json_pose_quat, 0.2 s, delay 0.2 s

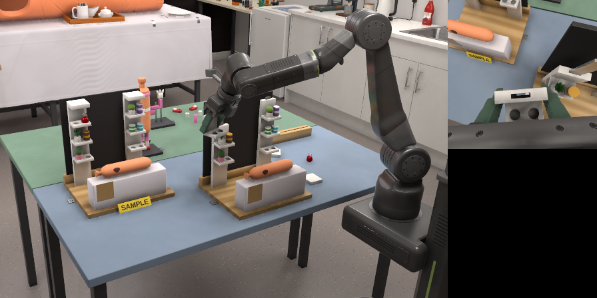R 435 475 1032, 43 16 -89, 34 -94 -1, 57. Base. Camera -827 1280 1607, 76 -52 -40, -55 -83 3
{"arm": {"position": [0.435, 0.475, 1.032], "rotation": [0.043, -0.958, -0.166, -0.232], "gripper": 0.057}, "base": [0.000, 0.000, 0.000]}

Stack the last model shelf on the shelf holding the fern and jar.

{"arm": {"position": [0.472, 0.411, 1.095], "rotation": [0.007, -0.972, -0.026, -0.234], "gripper": 0.049}}
